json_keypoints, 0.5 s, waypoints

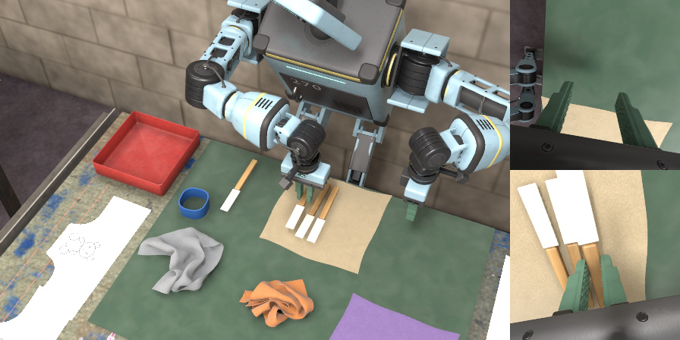R 464 95 906, -1 0 -100, 2 -100 0, 15. L 417 360 948, -1 0 -100, 100 0 -1, 50. Base. Camera 1398 460 2158, -58 -31 -75, -44 90 -3
{"right": {"points": [465.5, 94.9, 1025.7, 463.5, 112.8, 905.7, 464.4, 77.8, 905.6]}, "left": {"points": [418.7, 359.9, 1068.0, 452.3, 359.9, 947.6, 382.2, 359.7, 948.5]}, "base": [0.0, 0.0, 0.000]}

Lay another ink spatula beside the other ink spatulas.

{"right": {"points": [457.6, 144.0, 1015.1, 456.1, 159.9, 895.2, 456.4, 129.7, 895.0]}, "left": {"points": [418.7, 360.2, 1067.9, 452.3, 360.0, 947.5, 382.2, 359.8, 948.4]}}
